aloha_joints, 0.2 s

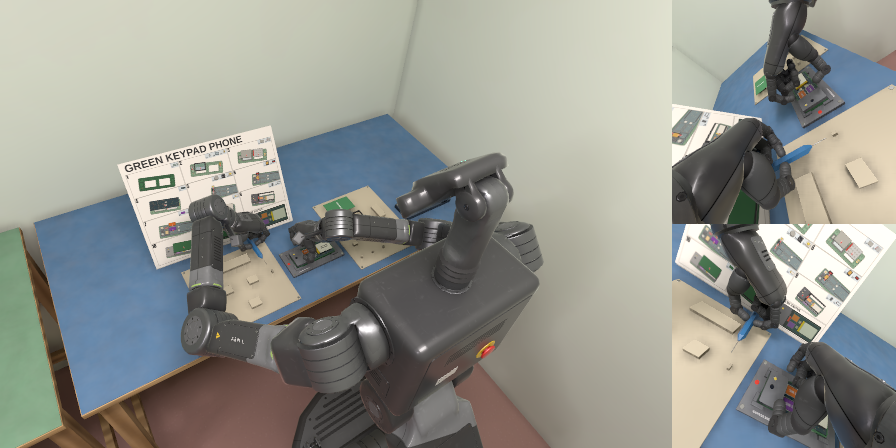R joints 46 14 -63 109 16 -92 71, 441 37 34, -2 17 -99, 100 0 -2, 28, tips 16 17 106, 16 76 108, 6 44 74, -10 40 66, -21 39 59. L joints 51 26 -38 75 77 -85 -58, 525 140 31, 0 0 -100, -8 100 0, 2, tips 18 -35 106, 18 -58 108, 6 -45 63, -10 -43 56, -22 -42 51. Torso joints 294. Base. Camera -214 440 1015, 53 -42 -74, -54 -84 9
[0.892, 0.462, -0.655, 1.309, 1.351, -1.482, -1.006, 0.02, 0.018, -0.035, 0.106, 0.018, -0.058, 0.108, 0.006, -0.045, 0.063, -0.010, -0.043, 0.056, -0.022, -0.042, 0.051, 0.803, 0.240, -1.096, 1.898, 0.281, -1.613, 1.247, 0.29, 0.016, 0.017, 0.106, 0.016, 0.076, 0.108, 0.006, 0.044, 0.074, -0.010, 0.040, 0.066, -0.021, 0.039, 0.059, 0.294, 0.000, 0.000, 0.000]

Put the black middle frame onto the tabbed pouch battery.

[0.892, 0.462, -0.656, 1.309, 1.351, -1.483, -1.005, 0.00, 0.017, -0.041, 0.103, 0.019, -0.052, 0.104, 0.006, -0.044, 0.064, -0.010, -0.042, 0.057, -0.021, -0.042, 0.051, 0.791, 0.357, -1.050, 1.951, 0.338, -1.569, 1.208, 0.36, 0.015, 0.013, 0.109, 0.015, 0.080, 0.111, 0.006, 0.044, 0.074, -0.010, 0.040, 0.066, -0.021, 0.039, 0.060, 0.294, 0.000, 0.000, 0.000]
